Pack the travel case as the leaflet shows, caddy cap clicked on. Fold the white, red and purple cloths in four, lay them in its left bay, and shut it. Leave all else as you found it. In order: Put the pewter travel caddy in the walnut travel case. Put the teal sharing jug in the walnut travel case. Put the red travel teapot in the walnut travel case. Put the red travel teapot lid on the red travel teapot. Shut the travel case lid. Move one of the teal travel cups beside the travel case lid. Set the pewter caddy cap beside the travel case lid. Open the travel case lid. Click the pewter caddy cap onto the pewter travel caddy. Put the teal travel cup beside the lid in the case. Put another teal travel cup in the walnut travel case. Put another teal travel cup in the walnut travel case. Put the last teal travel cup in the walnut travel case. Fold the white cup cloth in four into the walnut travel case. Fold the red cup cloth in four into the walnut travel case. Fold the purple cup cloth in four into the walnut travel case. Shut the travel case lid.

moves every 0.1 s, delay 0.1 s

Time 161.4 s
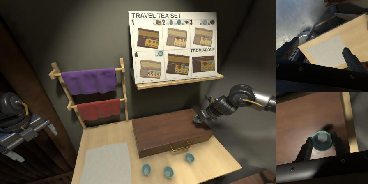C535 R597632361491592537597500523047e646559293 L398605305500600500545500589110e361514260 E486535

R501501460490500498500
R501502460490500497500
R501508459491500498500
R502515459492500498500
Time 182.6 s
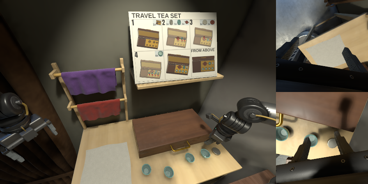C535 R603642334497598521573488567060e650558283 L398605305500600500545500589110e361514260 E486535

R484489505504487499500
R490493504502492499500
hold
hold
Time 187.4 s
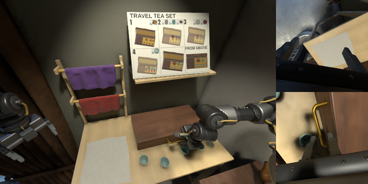C535 R564646336491592537479462590028e629565316 L398605305500600500545500589110e361514260 E486535

R499512503505500501500
R500511503506500501500
R500511503506500502500
R500510503505500502500
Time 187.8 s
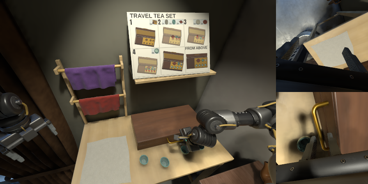C535 R564651337490589544479455587028e630569314 L398605305500600500545500589110e362514260 E486535

R501506502
hold
hold
hold
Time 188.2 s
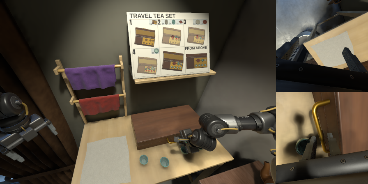C535 R564653338489588547480452585028e632572310 L398605305500600500545500589110e361514260 E486535

hold
R500500499
hold
R500500499
R500500499
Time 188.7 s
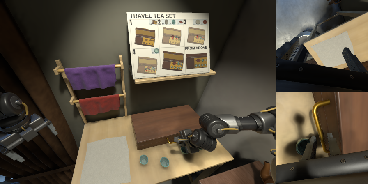C535 R564653337488588547480452585028e633572310 L398605305500600500545500589110e361514260 E486535

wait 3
R500500500500500500497
hold
R500500500500500500497
hold
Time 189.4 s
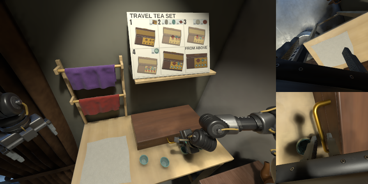C535 R564653337488588547480452585025e633572310 L398605305500600500545500589110e361514260 E486535

R500500500500500500497
hold
R500500500500500500497
hold
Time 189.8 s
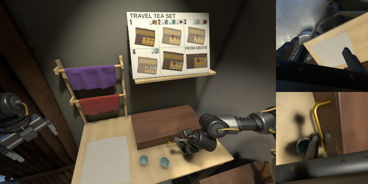C535 R564653337488588547480452585019e633572310 L398605305500600500545500589110e361514260 E486535

R500500500500500500497
hold
R500500499500500500497
hold
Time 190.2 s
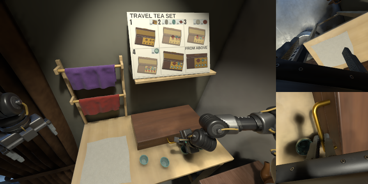C535 R564653337488588547480452585013e633572310 L398605305500600500545500589110e362514260 E486535

R500501498500500500497
hold
hold
hold
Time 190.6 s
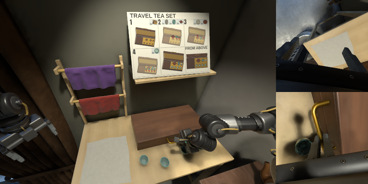C535 R564653338488587547480451585009e633572310 L398605305500600500545500589110e362514260 E486535

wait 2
R500498497
R500494498498501500500
R500489498497500500500
R500486499497500499500
